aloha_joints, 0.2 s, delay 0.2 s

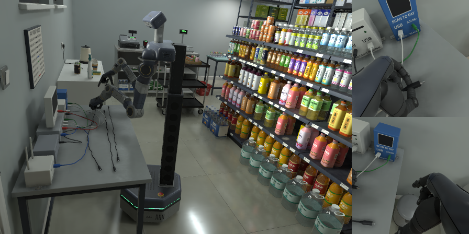R joints 20 17 13 113 31 -103 -12, 441 -271 158, 0 34 -94, 100 1 0, 72, tips 15 -12 123, 15 106 124, 6 44 74, -10 40 66, -21 40 59. L joints -12 16 -34 87 -15 -65 69, 476 -71 23, 7 -35 -93, -98 -20 0, 0, tips 18 -35 106, 19 -55 107, 7 -44 66, -9 -40 59, -21 -41 53. Torso joints 613. Base. Camera 8 1782 752, -8 -93 -37, -99 4 10
[-0.214, 0.276, -0.588, 1.515, -0.254, -1.132, 1.201, 0.00, 0.018, -0.035, 0.106, 0.019, -0.055, 0.107, 0.007, -0.044, 0.066, -0.009, -0.040, 0.059, -0.021, -0.041, 0.053, 0.342, 0.300, 0.225, 1.971, 0.543, -1.792, -0.213, 0.75, 0.015, -0.012, 0.123, 0.015, 0.106, 0.124, 0.006, 0.044, 0.074, -0.010, 0.040, 0.066, -0.021, 0.040, 0.059, 0.613, 0.000, 0.000, 0.000]

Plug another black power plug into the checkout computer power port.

[-0.218, 0.295, -0.582, 1.558, -0.236, -1.190, 1.182, 0.00, 0.019, -0.044, 0.102, 0.020, -0.046, 0.103, 0.007, -0.045, 0.063, -0.009, -0.041, 0.057, -0.021, -0.042, 0.051, 0.342, 0.299, 0.225, 1.971, 0.543, -1.790, -0.214, 0.75, 0.015, -0.012, 0.124, 0.015, 0.105, 0.124, 0.006, 0.044, 0.074, -0.010, 0.040, 0.066, -0.021, 0.039, 0.059, 0.614, 0.000, 0.000, 0.000]
